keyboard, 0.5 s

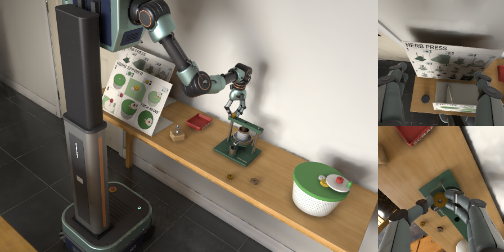R 323 890 1485, 0 100 0, 93 0 37, 20, tips 0 -22 144, 12 14 146, -12 15 147. L -270 700 1923, 28 87 41, 82 0 -57, 126, tips 0 75 145, 12 -74 147, -12 -74 147. Base. Camera 1862, 6 55 83, 100 -10 0

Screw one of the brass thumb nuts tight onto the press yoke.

R> q2 z9 thumb 0 -13 4 index 0 12 3 middle 0 12 3
